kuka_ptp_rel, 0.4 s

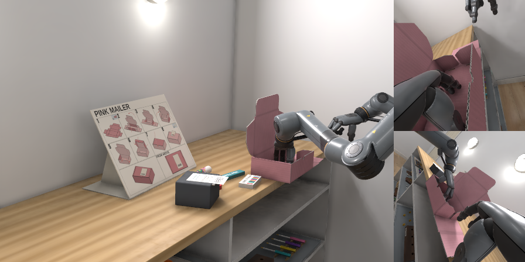R joints -18 21 4 135 57 -65 -42, 457 -217 934, 35 20 -92, 60 70 38, 82, tips 19 -31 113, 28 96 125, 6 41 64, -13 49 116. L joints 27 32 -36 101 57 -66 -17, 548 59 870, -6 -4 -100, -47 88 -1, 90, tips 17 6 124, 28 -100 125, 6 -100 125, -17 -100 121. Torso joints 701. Base. Camera -73 1748 1406, 50 -84 -22, -86 -52 2

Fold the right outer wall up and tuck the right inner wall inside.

R: PTP_REL {A1 -6.67, A2 -5.18, A3 6.80, A4 -14.25, A5 27.97, A6 8.36, A7 -44.78}
R: GRIP(82.0)
L: PTP_REL {A1 0.05, A2 -0.02, A3 -0.01, A4 0.02, A5 -0.03, A6 -0.06, A7 0.07}
L: GRIP(91.6)
